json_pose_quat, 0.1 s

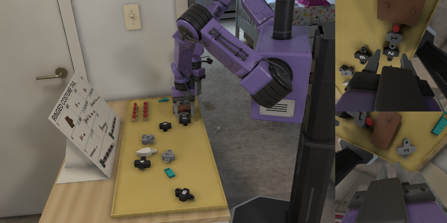R 414 -179 861, 0 0 -100, 87 -49 0, 27. L 418 -4 837, 0 0 -100, -94 -35 0, 59. Base. Camera 55 1128 1500, 32 -82 -48, -94 -32 -8
{"right": {"position": [0.414, -0.179, 0.861], "rotation": [0.000, -0.864, -0.503, -0.002], "gripper": 0.027}, "left": {"position": [0.418, -0.004, 0.837], "rotation": [0.001, -0.822, 0.569, 0.001], "gripper": 0.059}, "base": [0.000, 0.000, 0.000]}

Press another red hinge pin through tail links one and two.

{"right": {"position": [0.414, -0.178, 0.862]}, "left": {"position": [0.418, -0.004, 0.856], "rotation": [0.001, -0.822, 0.569, 0.003]}}
